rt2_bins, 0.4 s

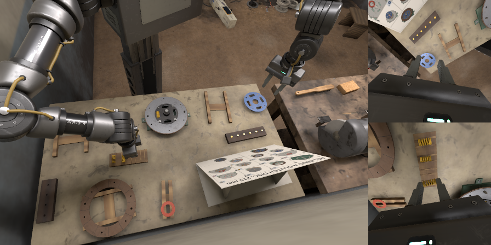R 380 -350 94, 0 0 -100, -93 35 0, 33. L 549 199 310, 0 0 -100, -97 -22 0, 43. Base. Camera 672 -391 878, -31 34 -89, 61 79 9

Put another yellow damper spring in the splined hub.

0 118 170 144 127 129 211 255 128 128 128 128 128 128 156 128 128 128
